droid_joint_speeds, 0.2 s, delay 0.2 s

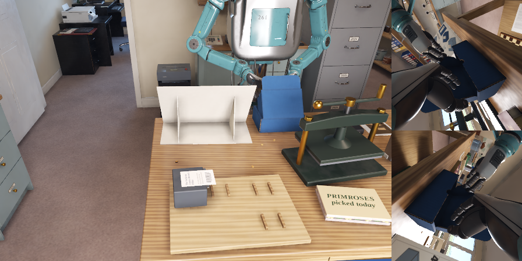R joints 5 33 -66 104 -69 -38 23, 373 -87 124, 90 -20 -38, 25 96 8, 14, tips 15 30 124, 21 59 125, 4 59 125. L joints -9 25 -46 103 -76 -21 15, 374 89 118, 92 19 -35, -22 97 -5, 41, tips 15 -19 124, 21 -75 125, 4 -75 125. Torso joints 449. Base. Camera 1692 -473 755, -85 4 -53, 5 100 -1

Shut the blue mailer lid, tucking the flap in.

[-0.11, 0.12, 0.13, 0.47, 0.72, -0.39, -0.17, 0.89, 0.000, -0.009, 0.000, -0.005, 0.001, 0.000, -0.005, -0.003, 0.000, 0.37, 0.67, -0.26, 0.53, 1.49, -0.44, -0.30, 0.17, 0.000, 0.007, 0.000, 0.000, -0.008, 0.000, 0.000, -0.012, 0.000, 0.000, 0.000, 0.000, 0.00]
